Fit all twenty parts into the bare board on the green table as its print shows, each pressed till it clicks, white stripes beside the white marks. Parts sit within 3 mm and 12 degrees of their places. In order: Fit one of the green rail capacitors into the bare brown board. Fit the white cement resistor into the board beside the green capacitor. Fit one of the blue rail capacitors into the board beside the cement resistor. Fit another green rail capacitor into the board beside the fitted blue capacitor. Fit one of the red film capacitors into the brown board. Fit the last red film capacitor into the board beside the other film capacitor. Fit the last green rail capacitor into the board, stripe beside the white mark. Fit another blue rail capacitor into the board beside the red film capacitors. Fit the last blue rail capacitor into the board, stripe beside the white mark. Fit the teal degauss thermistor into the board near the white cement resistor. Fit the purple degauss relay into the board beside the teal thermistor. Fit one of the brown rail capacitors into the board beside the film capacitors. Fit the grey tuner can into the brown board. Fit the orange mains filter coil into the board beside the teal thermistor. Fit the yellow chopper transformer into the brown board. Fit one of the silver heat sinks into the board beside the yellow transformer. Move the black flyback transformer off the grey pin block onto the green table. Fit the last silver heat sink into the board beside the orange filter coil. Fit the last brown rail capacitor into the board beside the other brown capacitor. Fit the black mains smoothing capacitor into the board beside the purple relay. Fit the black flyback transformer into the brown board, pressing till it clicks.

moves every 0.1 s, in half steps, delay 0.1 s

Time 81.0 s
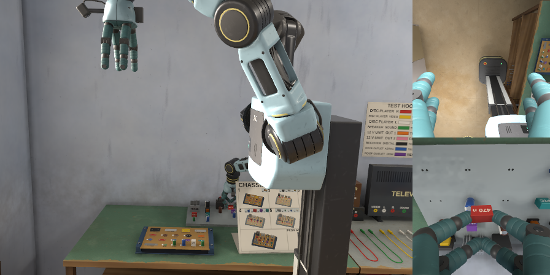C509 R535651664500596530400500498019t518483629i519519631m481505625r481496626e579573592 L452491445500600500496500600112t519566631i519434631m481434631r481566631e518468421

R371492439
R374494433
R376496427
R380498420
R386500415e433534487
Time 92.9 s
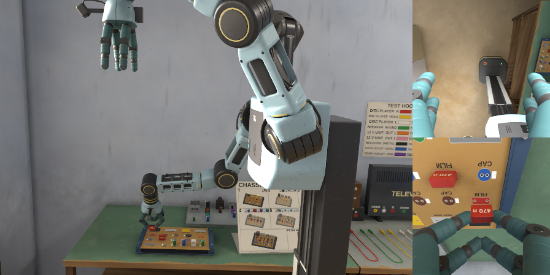C509 R446652600499591541400500498019t518483629i519519631m481505626r481495626e522588575 L452491444500600500496500600112t519566631i519434631m481434631r481566631e518468421

hold
R503502507501500503500
R504506512
R505514515501498503500
R504520512501498503500
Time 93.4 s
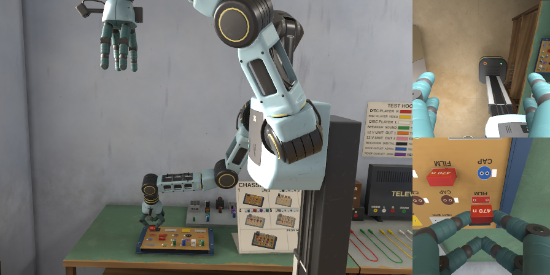C509 R446653601499591541400499498019t518483629i519519631m481505626r481495626e522588575 L452491444500600500496500600112t519566631i519434631m481434631r481566631e518468421

R502522508
R502522504
R500516500
R501514498
R501510498
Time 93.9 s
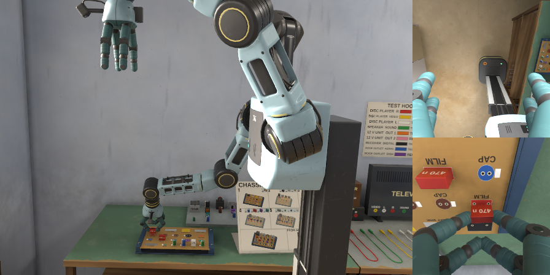C509 R446658603497591541400498497019t518483629i519519631m481505626r481495626e522588575 L452491444500600500496500600112t519566631i519434631m481434631r481566631e518468421

R503512499
R504514500
R503516502
R503520502
R503522502
